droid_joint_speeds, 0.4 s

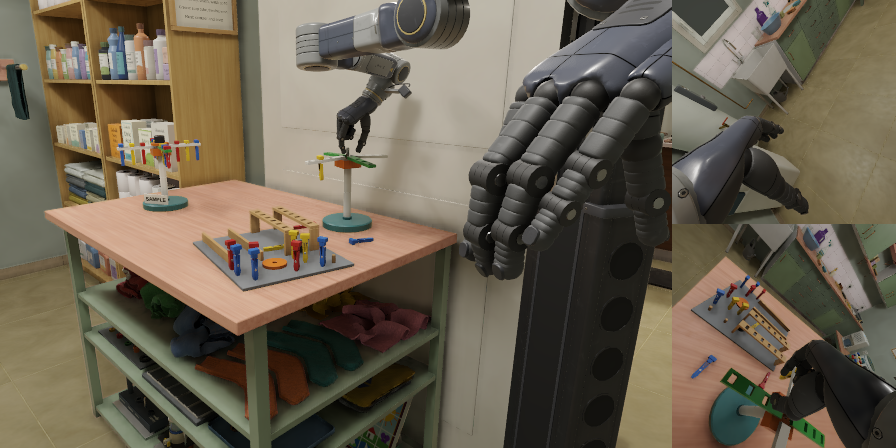R joints 66 82 96 76 -59 -112 -156, 89 -637 1036, 4 -18 -98, 97 23 0, 17, tips 15 25 124, 15 70 125, 6 43 72, -10 39 64, -21 39 58. L joints -59 -55 116 128 77 -93 -6, 283 404 1130, 0 0 -100, -100 0 0, 96, tips 15 12 123, 21 -106 124, 4 -106 125, -13 -107 122, -28 -104 102. Torso joints 699. Base. Camera 486 626 1215, -26 -92 -28, -96 27 0

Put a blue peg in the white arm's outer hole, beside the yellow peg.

[-0.69, 0.20, 0.41, 0.72, -0.26, 0.23, -0.21, 0.83, 0.000, 0.000, 0.000, 0.000, 0.000, 0.000, 0.000, 0.000, 0.000, 0.000, 0.002, 0.003, -0.001, 0.003, 0.005, 0.01, 0.01, -0.01, 0.00, -0.01, 0.00, -0.01, 0.00, 0.000, 0.000, 0.000, 0.000, 0.000, 0.000, 0.000, 0.000, 0.000, 0.000, 0.000, 0.000, 0.000, 0.000, 0.000, 0.003, 0.000, 0.000, 0.000]
